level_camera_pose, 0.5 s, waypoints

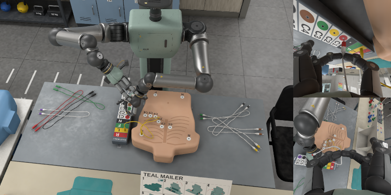R -96 1133 893, 67 72 -18, 14 -37 -92, 0, tips 0 -10 130, 23 77 145, 0 4 132, -23 78 145. L -148 1476 977, -49 84 -24, 47 2 -88, 1, tips 0 12 129, 23 -78 145, 0 -7 131, -23 -79 145. Base. Camera 1571, -2 81 59, 100 2 0
R476783473567572482514463408000t500500500i500500500m500500500r500500500 L463869494451584476547502412001t500500500i500500500m500500500r500500500 B500500500

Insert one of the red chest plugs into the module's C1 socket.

R476786473t500507495i500499500m500488492r500499500 L462870494451584476547502412000t500487492m500520486
